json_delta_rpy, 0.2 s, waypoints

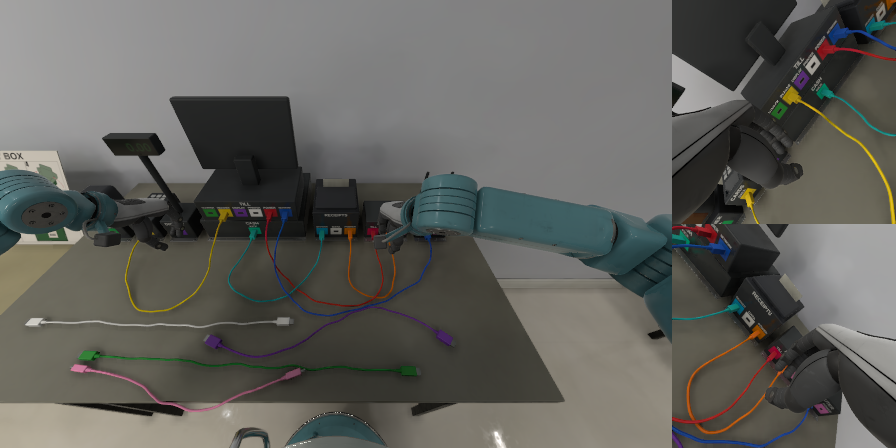R 470 -119 132, 1 -4 -100, 99 17 1, 25, tips 15 27 124, 21 67 126, 4 67 125. L 481 379 130, 2 4 -100, -97 24 -1, 26, tips 15 -27 124, 21 -67 126, 4 -68 126. Base. Head 0 46. Camera 147 0 519, 70 0 -72, 0 -100 0

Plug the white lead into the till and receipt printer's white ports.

{"right": {"position": {"x": 4.0, "y": 2.0, "z": -4.0}, "rotation": {"roll": 0.1, "pitch": 0.1, "yaw": -9.6}, "grip": 0.27, "thumb": {"thumb_x": -0.2, "thumb_y": -0.2, "thumb_z": 0.0}, "index": {"index_x": 0.4, "index_y": -0.5, "index_z": 0.0}, "middle": {"middle_x": 1.0, "middle_y": -1.2, "middle_z": 0.7}}, "left": {"position": {"x": -8.0, "y": 50.0, "z": -2.0}, "rotation": {"roll": 0.0, "pitch": 0.9, "yaw": 13.2}, "grip": 0.28, "thumb": {"thumb_x": 0.6, "thumb_y": -0.2, "thumb_z": 0.0}, "index": {"index_x": 0.0, "index_y": -0.1, "index_z": 0.0}, "middle": {"middle_x": 0.0, "middle_y": -0.1, "middle_z": 0.0}}, "base": {"forward": -0.3, "left": -0.1, "turn_left": 0.0}, "head": {"pan": 0.1, "tilt": 0.0}}
